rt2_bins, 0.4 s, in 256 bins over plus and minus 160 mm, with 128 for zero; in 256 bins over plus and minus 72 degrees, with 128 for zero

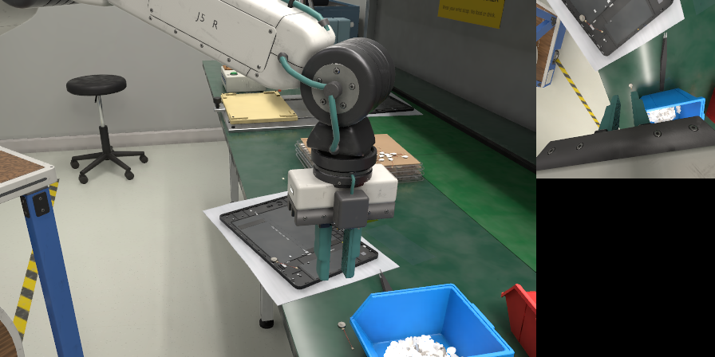R 326 -845 86, 0 0 -100, 69 -72 0, 20. Camera -113 -1045 418, 75 51 -41, 56 -83 0

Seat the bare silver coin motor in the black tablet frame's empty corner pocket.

0 129 119 92 128 128 128 208
